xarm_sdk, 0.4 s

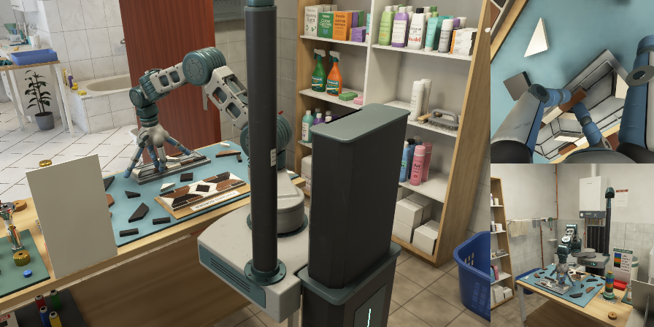R 635 0 901, -1 -8 -100, 99 -12 0, 12, tips 0 -16 158, 120 0 142, 0 15 158, -117 0 144. Base. Camera -563 653 1510, 68 -60 -42, -67 -74 -3
arm.set_servo_cartesian([635.4, -0.2, 901.4, 179.8, 4.5, 83.2])
arm.set_gripper_position(64)
arm.move_thumb(0.0, -16.2, 157.5)
arm.move_index(119.7, 0.0, 142.1)
arm.move_middle(0.0, 15.0, 157.9)
arm.move_ring(-116.5, 0.0, 144.5)
base.move(0.0, 0.0, 0.0)

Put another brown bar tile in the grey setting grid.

arm.set_servo_cartesian([636.1, 0.1, 892.9, 179.8, 4.5, 82.9])
arm.set_gripper_position(0)
arm.move_thumb(0.0, -14.1, 157.1)
arm.move_index(120.1, 0.0, 141.9)
arm.move_middle(0.0, 11.6, 156.2)
arm.move_ring(-116.4, 0.0, 144.5)
